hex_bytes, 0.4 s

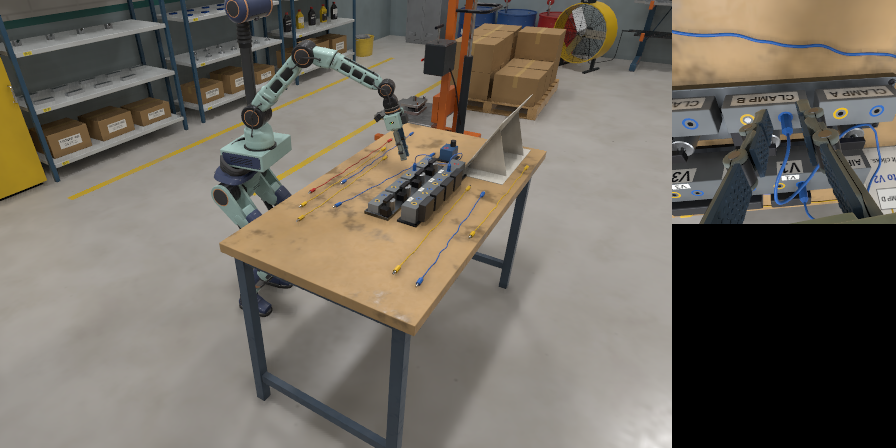R 268 829 1873, 28 95 -12, 36 1 93, 29. Base. Camera 944, -1 53 85, 100 2 0

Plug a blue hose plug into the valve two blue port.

96A7EF776777A81572CA1800800800
